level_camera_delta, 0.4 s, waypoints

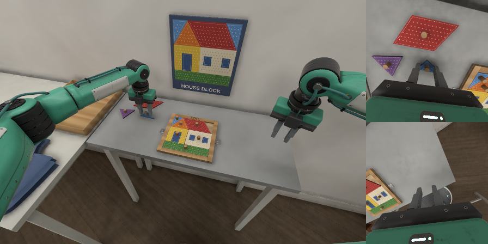R 310 413 341, 0 100 0, 83 0 -55, 27. L -175 533 586, 0 100 -1, 97 0 -24, 36. Base. Camera 556, 0 72 70, 100 0 0

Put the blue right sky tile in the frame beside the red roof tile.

R500500500501499501500 L500500500501501500464 B499500500
